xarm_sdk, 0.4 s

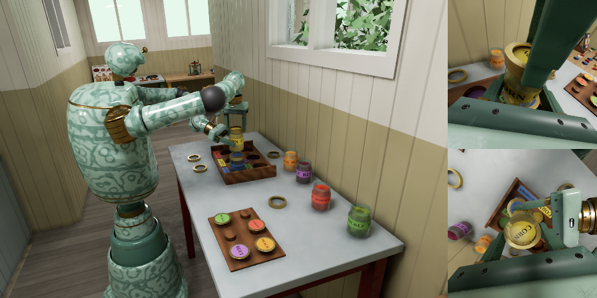R 520 -61 235, 0 0 -100, -74 68 0, 70. L 519 -60 170, 69 -64 -35, -68 -73 0, 66. Base. Camera 130 -1220 662, 25 88 -40, 95 -30 -6
right.set_servo_cartesian([519.8, -61.3, 234.6, 179.9, 0.2, -132.6])
right.set_gripper_position(542)
left.set_servo_cartesian([518.8, -59.8, 169.8, -179.6, -69.4, -43.2])
left.set_gripper_position(510)
base.move(0.0, 0.0, 0.0)

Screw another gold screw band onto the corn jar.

right.set_servo_cartesian([519.1, -61.5, 233.3, 179.6, -0.3, -183.7])
right.set_gripper_position(467)
left.set_servo_cartesian([518.9, -59.7, 171.0, -179.4, -70.0, -43.3])
left.set_gripper_position(425)
base.move(0.0, 0.1, 0.0)
